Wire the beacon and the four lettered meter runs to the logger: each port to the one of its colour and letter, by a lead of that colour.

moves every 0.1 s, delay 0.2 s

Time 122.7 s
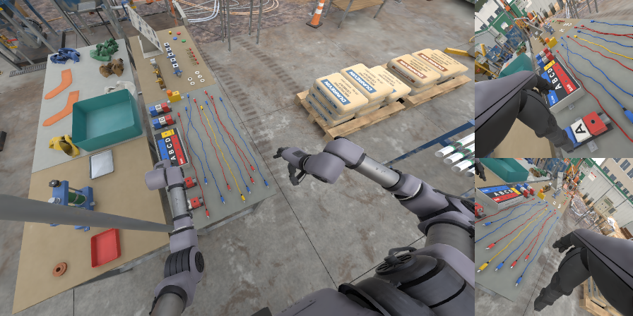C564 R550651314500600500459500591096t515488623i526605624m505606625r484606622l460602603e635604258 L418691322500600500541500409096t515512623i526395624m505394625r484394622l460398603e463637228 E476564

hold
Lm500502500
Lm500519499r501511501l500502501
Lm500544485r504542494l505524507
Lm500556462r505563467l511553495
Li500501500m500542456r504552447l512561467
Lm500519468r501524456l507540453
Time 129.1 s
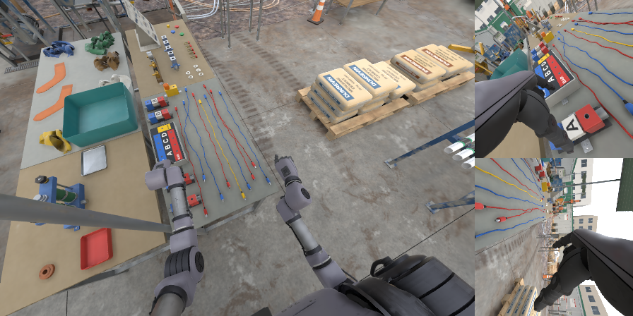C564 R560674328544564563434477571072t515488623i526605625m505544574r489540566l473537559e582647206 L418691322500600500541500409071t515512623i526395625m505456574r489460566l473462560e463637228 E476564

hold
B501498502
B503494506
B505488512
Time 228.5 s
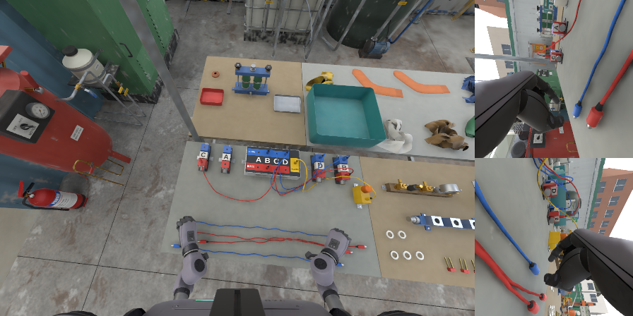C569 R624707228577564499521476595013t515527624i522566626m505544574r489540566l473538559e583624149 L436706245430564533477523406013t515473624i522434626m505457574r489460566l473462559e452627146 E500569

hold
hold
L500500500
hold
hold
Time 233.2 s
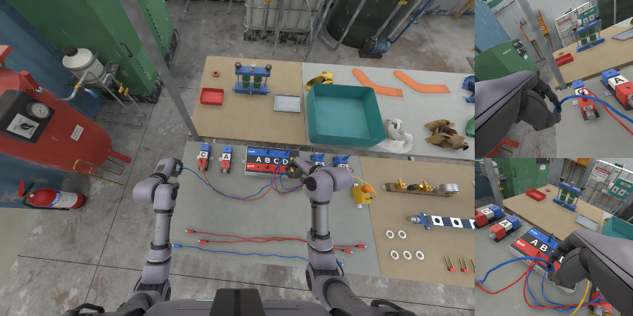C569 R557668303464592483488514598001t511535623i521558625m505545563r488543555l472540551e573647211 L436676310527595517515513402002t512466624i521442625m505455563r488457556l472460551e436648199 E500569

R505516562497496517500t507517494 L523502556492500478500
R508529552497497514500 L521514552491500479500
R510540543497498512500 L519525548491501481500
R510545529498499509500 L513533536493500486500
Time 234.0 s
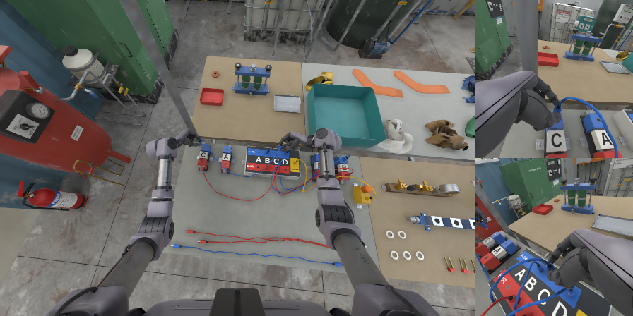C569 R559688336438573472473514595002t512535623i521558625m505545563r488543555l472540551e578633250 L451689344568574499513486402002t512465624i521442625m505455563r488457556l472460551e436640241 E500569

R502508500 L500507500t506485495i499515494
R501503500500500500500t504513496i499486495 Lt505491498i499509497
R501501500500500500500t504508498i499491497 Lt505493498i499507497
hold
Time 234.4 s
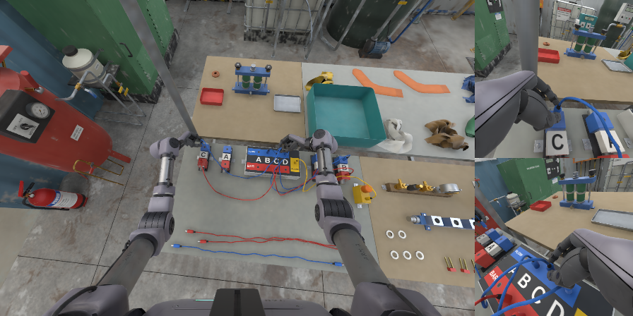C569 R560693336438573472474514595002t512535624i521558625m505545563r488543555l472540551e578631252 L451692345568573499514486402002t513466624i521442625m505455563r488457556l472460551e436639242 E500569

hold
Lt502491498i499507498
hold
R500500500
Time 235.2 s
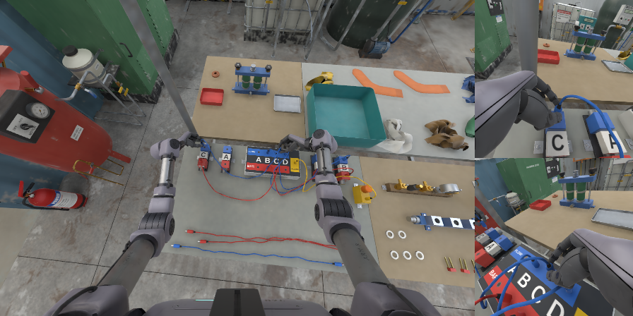C569 R559693336438573470474516595003t513534624i521558625m505545563r488543555l472540551e577631253 L452693345568573503514491401003t514466624i522441625m505455563r488457556l472460551e436640240 E500569

R498505499 L502505500504500500500
R499505499 L501504500
R500504500 L500504500
R499504500 L500504500
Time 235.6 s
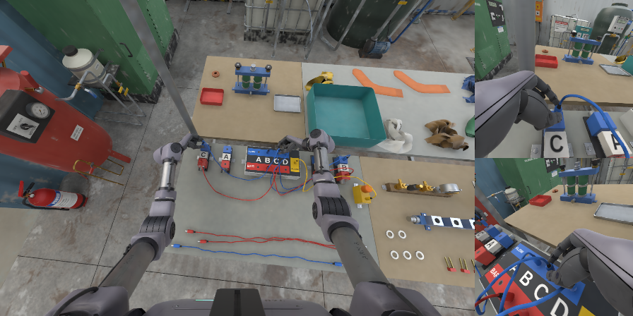C569 R558695335439573468474519595003t513534624i521558625m505545563r488543555l472540551e575631254 L453695344568573508514498401003t514466624i522441625m505455563r488457556l472460551e436641239 E500569

R500505499 L500505500
R500505499 L500505499
R500506498t503512497i499488496 L500506498t501491497i499509497
R500507497t503514496i499486495 L500507497t501489496i499511496
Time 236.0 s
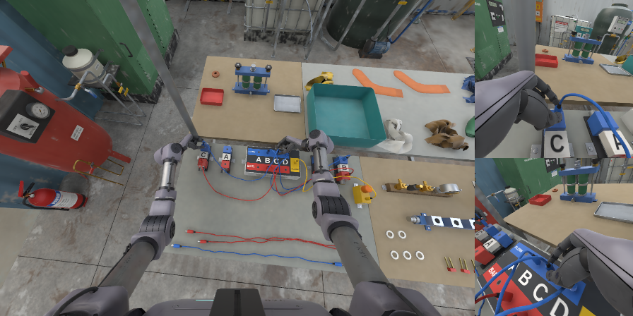C569 R558697336439573469474519595003t514534624i521558625m505545563r488543555l472540551e575630254 L453697345568573508514498401003t515466624i522441625m505455563r488457556l472460551e436641239 E500569

Rt503516495i499485494 Lt501487495i499513495
Rt503519494i499483493 Lt502485495i499515494
Rt503521493i498481492 Lt502483494i499517493
Ri498480491 Lt502481493i499518492
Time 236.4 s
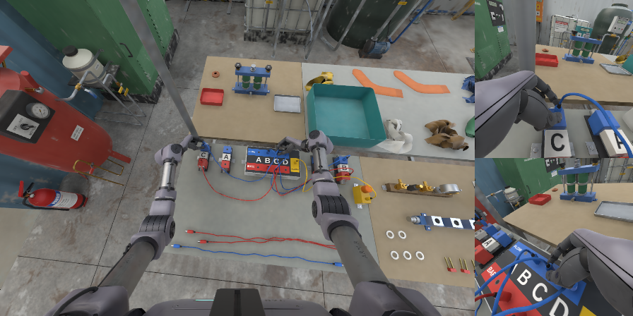C569 R558698335439573469474519595003t514534624i521557625m505545563r488543555l472540551e575630254 L453698344568573508514498401003t514466624i521441625m505455563r488457556l472460551e436641239 E500569

Rt504525490i498477489 Lt502478491i498521490
R500503499498500500500t506532486i498470484 L501503497501500500500t504471487i498528485
R500504499496500501500t506533485i497470483 L501505497502500501500t505470486i498528485
R500507496t507533485 L501508495i498529484
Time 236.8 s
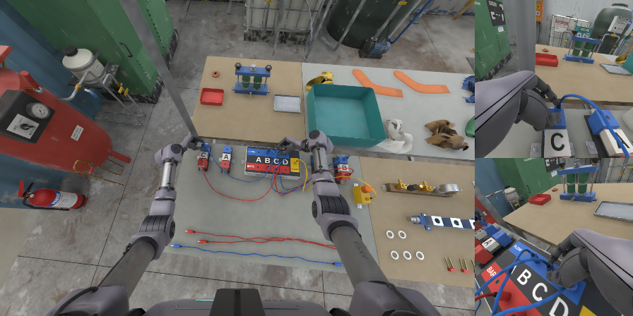C569 R558698336439572468475520595002t512534624i521556625m505545563r488543555l472540551e575630255 L453698344568572509514499401001t512465623i521442625m505455563r488457556l472460551e436641239 E500569

R500511493i497470483 L501511494
R499514491t508534485 L501514493
R499515491 L501516492
R499514491 L501515492
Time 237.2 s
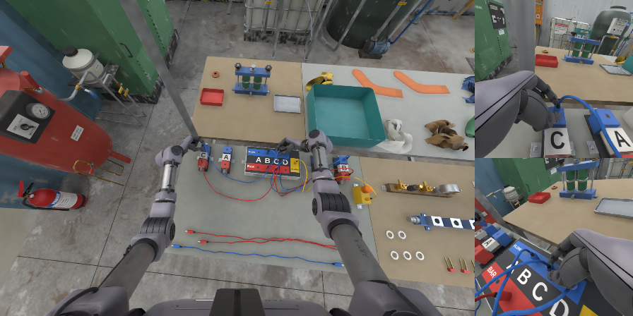C569 R558699335438572467474521594001t511535624i521556625m505545563r488543555l472540551e575629256 L453699344568573510514501401000t512464623i521442625m505455563r488457556l472460551e436641237 E500569

hold
R500507495 L500508496
R500501498 L500502499
R501500499 L500501500
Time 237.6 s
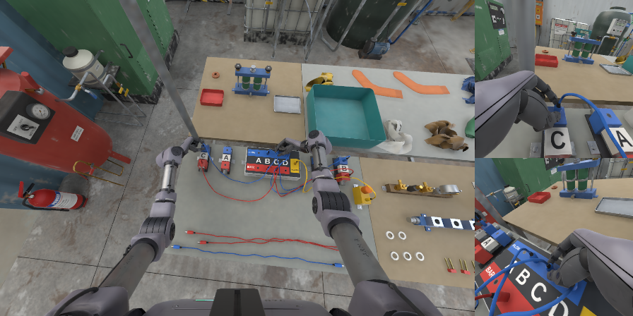C569 R558700335438571467474521594001t511534624i521556625m505545563r488543555l472540551e575628258 L453700344568572510514501401001t513464622i521441625m505455563r488457556l472460551e436641238 E500569

R501501499
hold
hold
R500500499t508530487i498472485m500500501r500500501 L500501500t504485495i499516494
R500499500t506516494i499486493m500499505r500498505l500499503 L500499500t501500500i500501500
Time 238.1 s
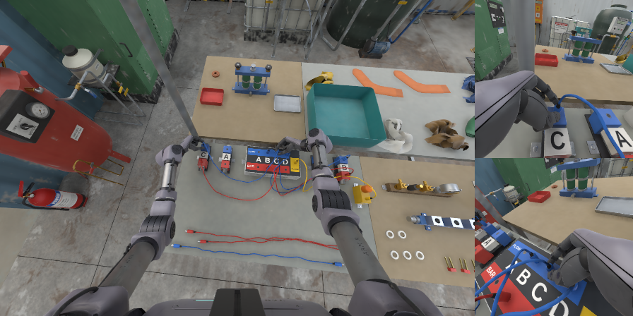C569 R558699336438571466474522594001t511535624i521556625m505545563r488543555l472540551e575627259 L453699344568573509514500401001t512464623i521442625m505455563r488457556l472460551e437641239 E500569

R500498500500500500500t505499499i500503499m500499509r500497507l500499504 Lt500501500i500499500
R501496501t505492500i501509500m500501508r500499505l501497506 L499497501
R507489504t505492501i501510501m500500506r500499506l500498506 L493490501t500500499i500500499
R513481507t504492501i501508501m500500504 L486480502t500501500i500500499
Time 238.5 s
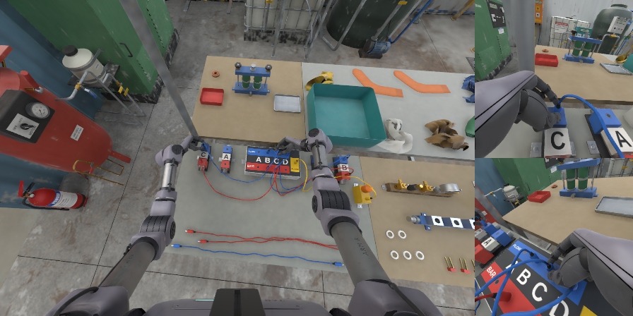C569 R558699336439571466474523594005t513532623i522560625m505544570r489540562l473538555e575628258 L453699344568573509514499401004t512466623i522439625m505455563r488457556l472460551e437641239 E500569

R516471508t502495501i500503501 L482471502t500504500i500496500
R515464507t500498500i500499500 L483465501t501506501m500501505r500502504l500501504
R514461505t499501500 L484466496t502505501i500496501m500500506r500503506l501502505
R512464499t498502500 L486474488t502503501m500500506r500502508l501502506
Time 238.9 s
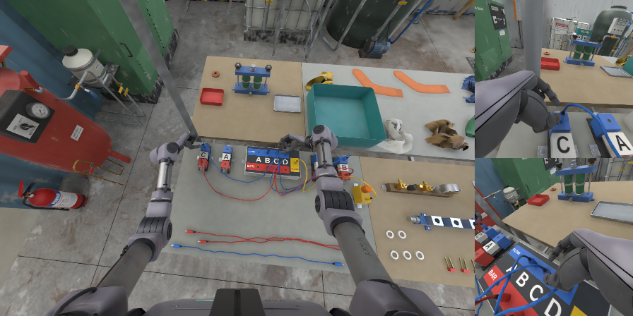C569 R563690338439571466474522594016t517525625i522568626m505544574r489540566l473537559e579627257 L447689345568573509514500401007t512468623i522438625m505455563r488457556l472460551e432641237 E500569

R514473488500501498500 L484485476501499503500t502502501m500500506l500501504
R516484477501502495500 L483494466502498508500i500499500m500501505r500500504l500500503
R520491465502503490500 L481501455504497515500m500501504l500500502
R522493457503504486500 L480504448506496520500r500500502
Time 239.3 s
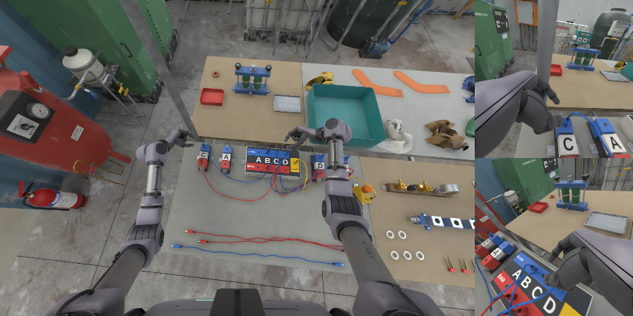C569 R569676335441574468477522595013t515527625i522566626m505544574r489540566l473537559e585631249 L440680336563577511515502401012t514473624i522435626m505456572r489460564l473462558e426644226 E500569

R524494451504506482500 L481506444506496524500m500500501
R525497447504506481500 L484508444506496525500
R525499447504506480500 L487510446506497526500
R526502446504506479500 L491512444505498526500
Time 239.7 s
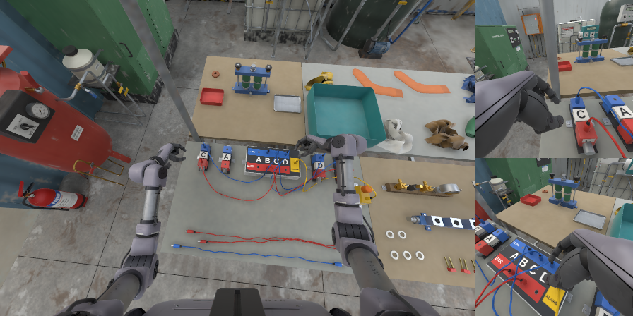C569 R578674319455586475487521597013t515527625i522566626m505544574r489540566l473537559e594638225 L432682318540589520518513403012t515473624i522434625m505457574r489460566l473462559e427647201 E500569

R525505446504506479500 L495513444504498526500
R525506446504506480500 L498514445504499526500
R525508445503506479500 L502516444503500526500
R525510445503506479500 L505517445502501524500
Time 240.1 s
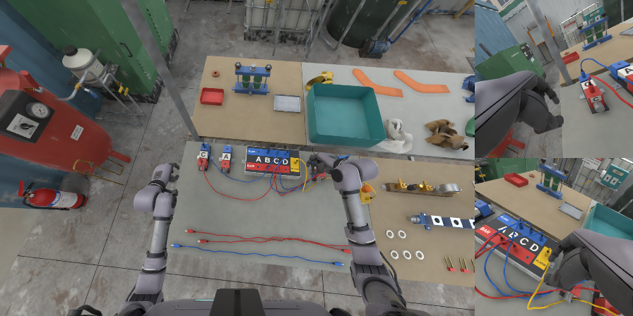C569 R589675298480597484502517599013t515527625i522566626m505544574r489540566l473537559e603636197 L427686296505596527514526405012t515473624i522434625m505457574r489460566l473462559e440645176 E500569

R523512448503506480500 L506514454501502521500
R523513448503505480500 L507512462501502517500
R523515449502505481500 L507510470501502513500
R522516449502505481500 L507508475500502510500
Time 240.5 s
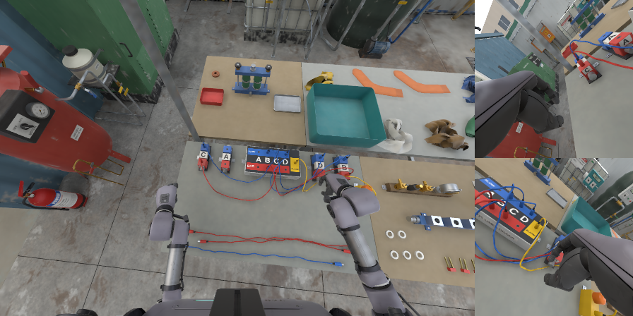C569 R600678276507599489514510599013t515527625i522566626m505544574r489540566l473537559e604629173 L427691275475592530504532405012t515473624i522434625m505457574r489460566l473462559e453637159 E500569

R522518450503506481500 L507507479500502509500
R522518452503505481500 L507507481500502508500
R522519452502505482500 L507508479500502509500
R522519453502505482500 L509508476500502510500
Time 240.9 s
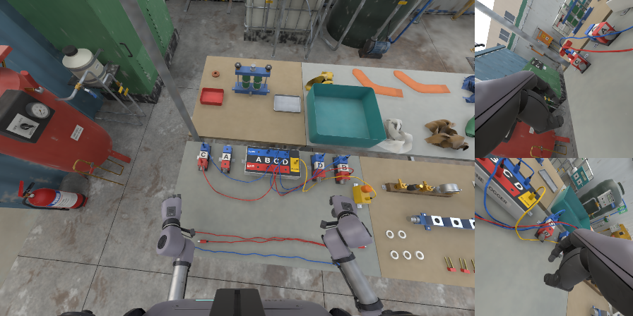C569 R611685256532594492523501597013t515527625i522566626m505544574r489540566l473537559e598621155 L430694265463588531497532405012t515473624i522434625m505457574r489460566l473462559e451632152 E500569

R521520453503505482500 L512509471500503511500
R520521455503504483500 L514510467500504512500
R520523454503504483500 L517512463500505514500
R521523455503504483500 L520514460500506515500
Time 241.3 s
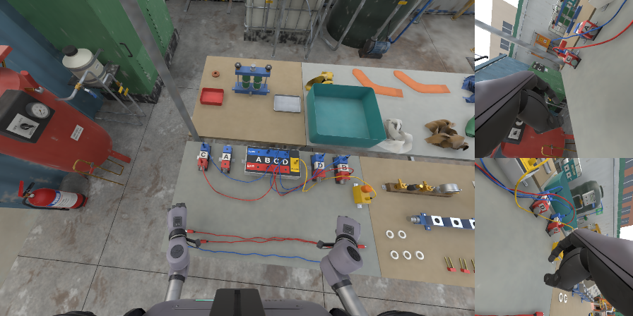C569 R620692236554584492529490595013t515527625i522566626m505544574r489540566l473537559e593615145 L434697254451581532489530405012t515473624i522434625m505457574r489460566l473462559e448626145 E500569

R518523460502504484500 L521515461500506515500
R515523466502503487500 L520516464499506514500
R510521477502502491500 L515516474499504510500
R507517487501501495500 L510514485500503506500
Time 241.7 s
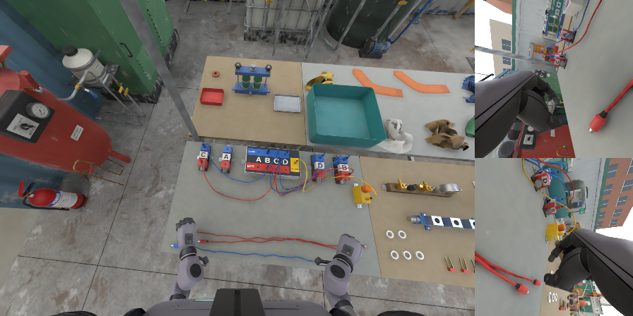C569 R629701218572569491531480593013t515527625i522566626m505544574r489540566l473537559e589615143 L441703238437569536476526407012t515473624i522434625m505457574r489460566l473462559e453621139 E500569

R503511495500501497500 L505510493500502503500
hold
R500501500 L501501500
hold
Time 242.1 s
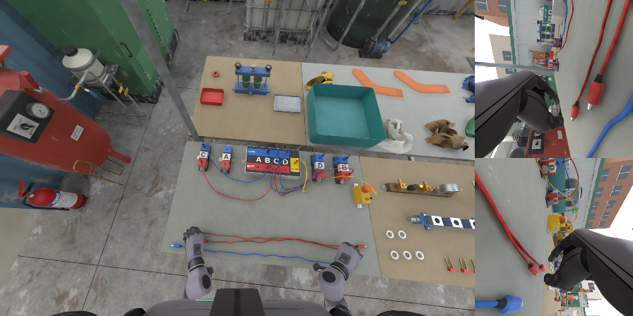C569 R632707213577564491531476592013t515527625i522566626m505544574r489540566l473537559e587618145 L445707232433564538470524408012t515473624i522434625m505457574r489460566l473462559e454621140 E500569

L500500500
hold
hold
hold
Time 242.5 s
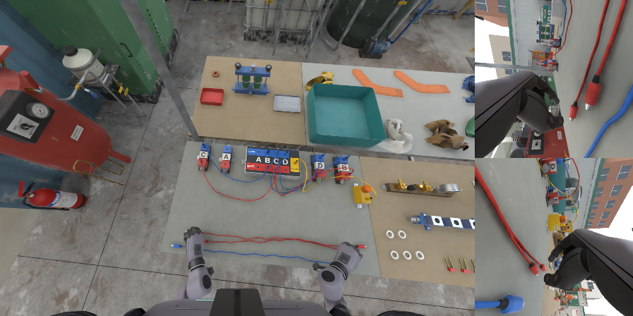C569 R632707213577564491531477592013t515527625i522566626m505544574r489540566l473537559e587618145 L445707232433564538470523408012t515473624i522434625m505457574r489460566l473462559e454621140 E500569

R500508499t500502500i500498500 L500508500500500501500
R500515499t501505499i500495499m500500499 L501516500500501501500
R500518500500501500500t500502500i500499500m500499500 L501519500
R500517501 L500517500
R500514500 L500513499
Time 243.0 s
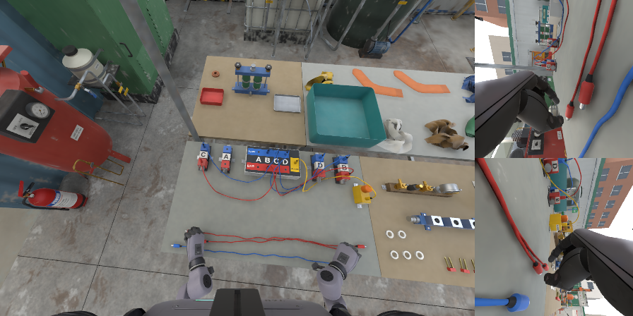C569 R632712213577563490531477592008t515530624i522563625m505544574r489540566l473537559e586622147 L445712232433563539469523408012t515473624i522434625m505457574r489460566l473462559e454624142 E500569

R500509500 L500509500
R500504500
hold
Rt502499500 Lt503501500
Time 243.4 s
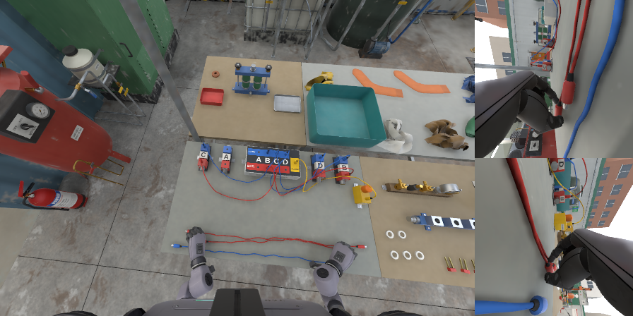C569 R632716213577563490531477592009t513530624i522564626m505543574r489540566l473537559e584624149 L445716232433563539469523408012t513472624i522434625m505457574r489460566l473462559e453626145 E500569

Lt503501501
Rt502501500i500498500 Lt503499501i500501500
Rt502504500i500495500 Lt502496500i499505500
Lt502495500
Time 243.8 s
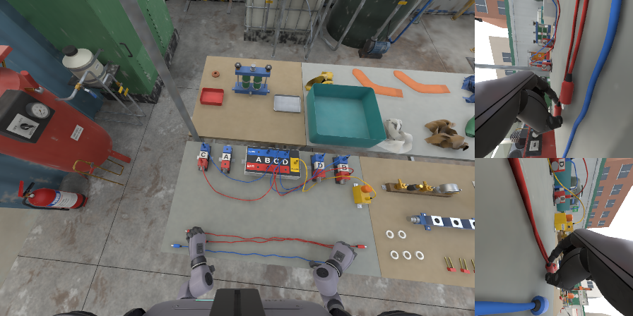C569 R632716213577563490531477592009t513530624i522564626m505543574r489540566l473537559e584624149 L445716232433563538469523408012t513472624i522434625m505457574r489460566l473462559e453626145 E500569

R500500500t502504500i500494500 L499500500t502494500i499505500
Rt502504500i500494500 Li499505500
Rt502500500i500498499 L501500500t502500500i500503500
R498499500t502508498i499492497m500500499r500500499l500500499 L502499500t502493498i500508497m500500499r500500499
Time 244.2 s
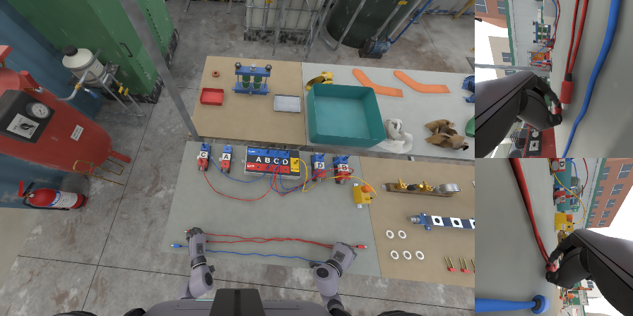C569 R632716213577564490532477592004t514532624i522559626m505543574r489540566l473537559e584624149 L445716232433563538469523408005t514468625i522439626m505457574r489460566l473462559e453626144 E500569

R497497500t503515495i499485493m500500497r500500497l500500497 L503497500t503485495i499514494m500500497r500500497l500500497
R496494500t502512497i499489496 L501494500t503482494i499516493
R491488502500499502500t501508498i499492497m500500497r500500497 L497489505500496498500t502489497i500508497m500500497r500500497
R484482505500498505500m500500497r500500497l500500498 L491485511500492496500t502491498i499506498m500500497r500500497l500500498
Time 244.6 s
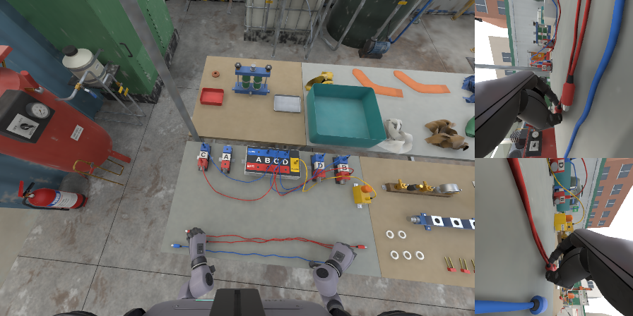C569 R631715213576564490532477592002t514533624i521558625m505543572r489540563l473537557e584623148 L446715232433564538469523408002t513467624i521442625m505456572r489460564l473462557e454625144 E500569

R473477510498497509500t502508497m500500497l500500498 L482482519500487493500m500500497l500500498
R464474515497495513500m500500497r500500497l500500498 L473481525501484490500t503490497m500500497r500500497l500500498
R456472520497493517500m500500497r500501497l500501498 L468479529503482488500t503489496i499510496m500500497r500500497l500500498
R455473522497493519500 L467478529504481487500t503487495i499512495m500500497l500499498
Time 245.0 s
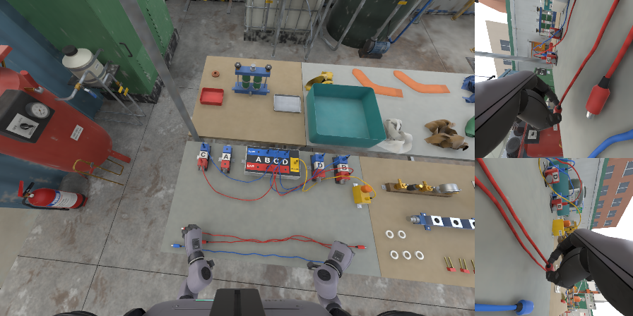C569 R620706217569572491530483594003t513533624i521558625m505543568r489540560l473537555e582617141 L439708238434570528487525404003t513467624i521442625m505456568r489460561l473462555e455625144 E500569

R457476523497493518500m500500497r500501498l500501498 L468478528505481486500t504485495i499514494m500500497r500499497l500499498
R460478523497493517500 L469478528506481486500t504483494i499515494m500500497l500499498
R465481522497494515500 L471479526506482485500t505481493i499516493m500499498
R470482521497494514500m500501498r500501499l500501499 L474481526505483483500r500499499l500499499
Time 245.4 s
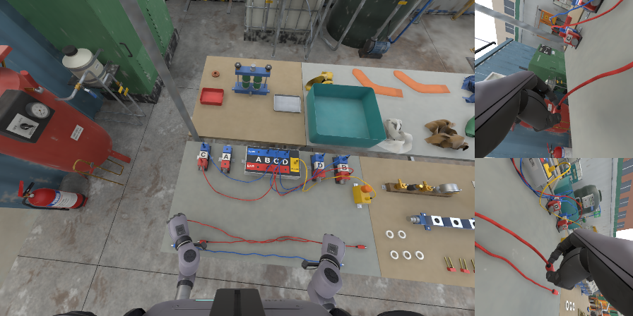C569 R602697226549587493524494597003t513533624i521558625m505543565r488541557l473538553e574614136 L426700249444581517517531407002t512467623i521442625m505456564r488459557l473461552e455629148 E500569

R472484521498494513500 L479483525504485481500i499517493m500499499r500498499
R471484522497494513500r500501499l500501499 L486485525504487480500l500499499
R467483526497494515500m500501499r500501499l500501499 L495487526503490478500
R463481531496493517500t503509498 L503489528502493477500
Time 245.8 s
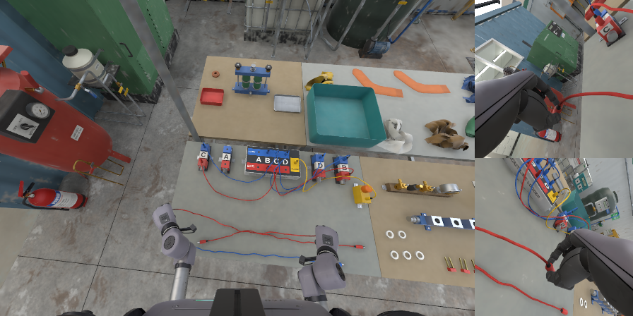C569 R589690234532595493516502599003t513533624i521558625m505544563r488542556l472539552e562618138 L418694259464593513545529415002t512466623i521442625m505455563r488457556l472460551e454634155 E500569

R461480535496492519500t503511497i499490496 L515491530501497476500
R460481537496491519500t503513496i499488495 L524491531500501475500
R460482540495491519500t503515496i499486495 L533489533499506475500t506483495i499515494
R460483543495492520500t504517495i499485494 L538487534499510476500t506481494i499517493
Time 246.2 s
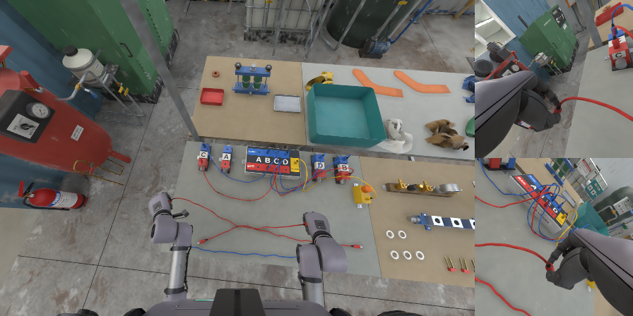C569 R572682248508599491504509600003t514533624i521558625m505545563r488543556l472540551e552630150 L424690271497599513556513418002t512466623i521442625m505455563r488457556l472460551e455640165 E500569

R462484546495492520500t504518494i499483493 L543486534500513477500
R463486547495491520500t504519493i498481491 L545485533500515478500
R466489549495491519500 L545484531500517481500
R468492551495492519500 L546483532500519483500
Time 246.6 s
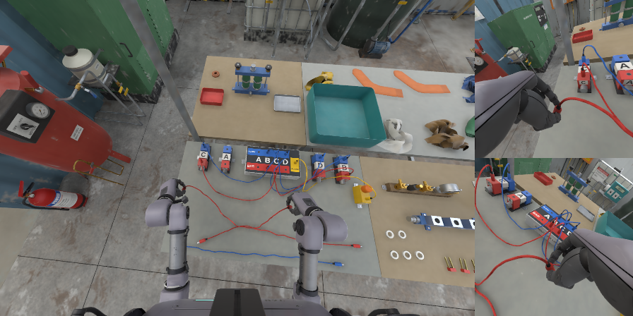C569 R553675268480596483486515598002t512535624i521558625m505545563r488543556l472540551e551643173 L445683287534594509540495408002t512466624i521442625m505455563r488457556l472460551e456645179 E500569

R471495554495492518500 L546484533500520484500
R473500557495491518500 L546486535499522484500
R476506558495492517500 L545490538499522486500
R481512557495493516500 L543497541499522487500
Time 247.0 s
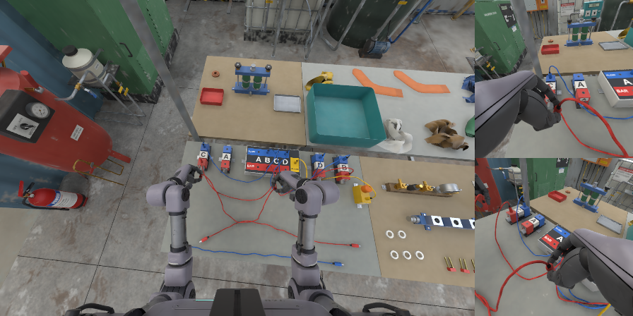C569 R541673287462589474471515594002t512535623i521557625m505545563r488543556l472540551e556649200 L462677298552585498514490402002t512466624i521442625m505455563r488457556l472460551e456648196 E500569

R487520554495493514500 L537510542498519489500
R492528550496494512500t507518493 L529522540497515491500
R496533539497497509500 L519531531497509494500
R500534527498499505500 L510534521498505497500
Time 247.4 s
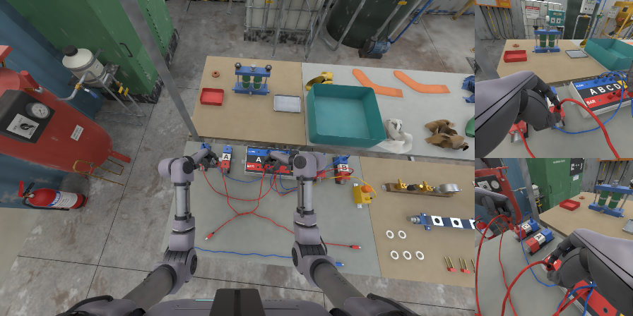C569 R533679309448577463457514589002t512535623i521557625m505545563r488543556l472540551e561646225 L479680314562576480484488402002t512466624i521442625m505455563r488457556l472460551e455647220 E500569

R502531514499500502500 L503531510
R503524507t505519494 L500523505
R502515503 L500514501t505481493i499519492
Rt504513496i499487495 L500507500500499500500t505484495i499516494
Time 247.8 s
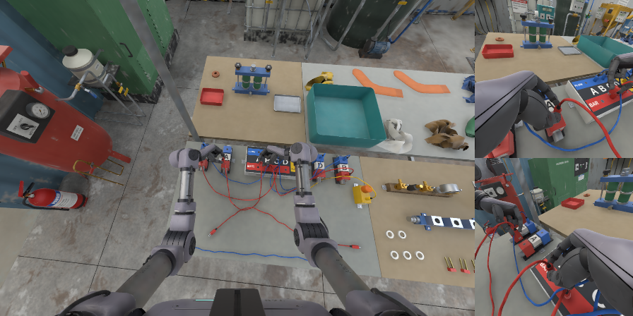C569 R532690317445574461454513588002t512534623i521557625m505545563r488543556l472540551e562643235 L481691320563574476479486403002t512466624i521442625m505455563r488457556l472460551e453645228 E500569

R500503501t504511497i499489496 Lt504490497i499510496
Rt505514496i499486495 Lt504492498i499508497
Rt505516495i499484493 Lt504491498
Rt505518494i499482492
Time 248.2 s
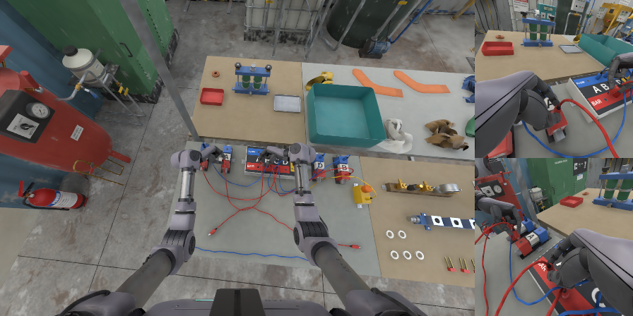C569 R533692317445574461455513589002t512534624i521558625m505545563r488543556l472540551e562643235 L482693320563574476480486403002t512466624i521442625m505455563r488457556l472460551e453645228 E500569

R500500500499499501500t505520493i498480491
hold
hold
hold
